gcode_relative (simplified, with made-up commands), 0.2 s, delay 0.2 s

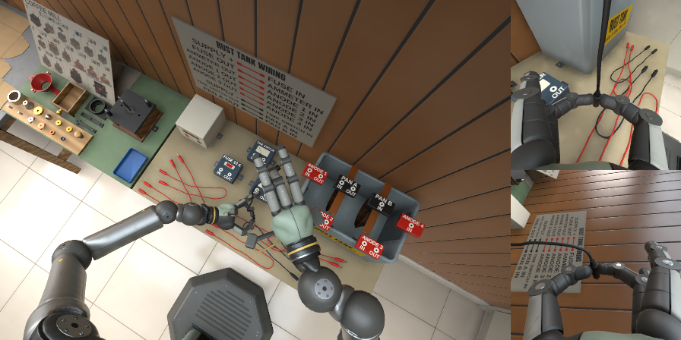R 562 66 1380, 62 78 -8, 5 6 100, 6, tips 0 -14 128, 23 78 145, 0 9 132, -23 78 145. L 515 81 862, 44 -77 -46, -87 -49 -1, 6, tips 0 14 129, 23 -87 141, 0 -10 130, -23 -87 141. Base. Camera 412 7 1969, 23 14 -96, 51 -86 -1

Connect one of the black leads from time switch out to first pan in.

T1 G91 G1 X0.0 Y0.0 Z0.0 A0.0 B0.0 C0.0 S0.3
T2 G91 G1 X0.0 Y0.0 Z0.0 A0.0 B0.0 C0.0 S0.0
